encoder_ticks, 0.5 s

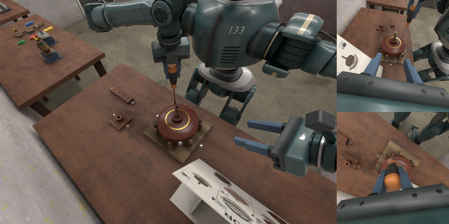R joints 103 27 -73 124 -67 102 -125, 289 -63 246, 0 1 -100, -71 70 0, 29. L joints 105 83 -93 112 -33 73 -70, 369 235 272, -1 -84 -54, -100 6 -7, 54. Torso joints 379. Base. Camera 604 220 623, -39 -41 -82, -64 77 -8
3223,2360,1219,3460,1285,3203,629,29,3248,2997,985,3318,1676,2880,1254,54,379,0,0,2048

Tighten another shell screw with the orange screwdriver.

3199,2359,1225,3469,1267,3206,542,0,3247,2995,985,3317,1676,2880,1253,54,379,0,0,2048
